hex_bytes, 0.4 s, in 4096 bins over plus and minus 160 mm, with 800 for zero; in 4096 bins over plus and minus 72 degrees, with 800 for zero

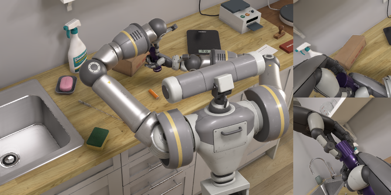R -10 1128 1437, -80 14 -58, -59 -29 76, 0, tips 1 48 93, 15 33 77, 5 32 62, -6 22 59, -14 24 65. L 23 1076 1467, 20 98 6, 56 -6 -83, 26, tips 12 -19 104, 19 -57 105, 4 -58 105, -8 -35 48, -18 -35 42. Camera 1335, 0 67 74, 100 1 0

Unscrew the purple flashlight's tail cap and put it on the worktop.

8008007FD800800800FFF8008008008008008008008008008008008008008008008037FE7FD8067FD630DD88008008008008008008008008008017F57F4800800800
